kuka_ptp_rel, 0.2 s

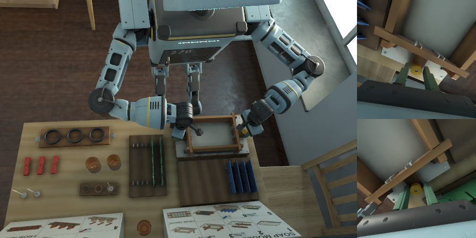R joints 96 31 -86 112 -107 90 18, 422 -99 845, 0 0 -100, 89 -46 0, 35. L joints 97 48 -86 113 -104 86 -17, 448 216 848, -1 0 -100, -99 -15 1, 35. Torso joints 424. Base. Camera 861 -299 1914, -43 18 -88, 18 98 11

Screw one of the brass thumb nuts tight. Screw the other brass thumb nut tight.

R: PTP_REL {A1 1.44, A2 0.26, A3 -1.62, A4 -0.18, A5 1.23, A6 -1.66, A7 -24.26}
L: PTP_REL {A1 -1.64, A2 -0.44, A3 2.23, A4 -0.39, A5 -0.51, A6 1.60, A7 23.80}
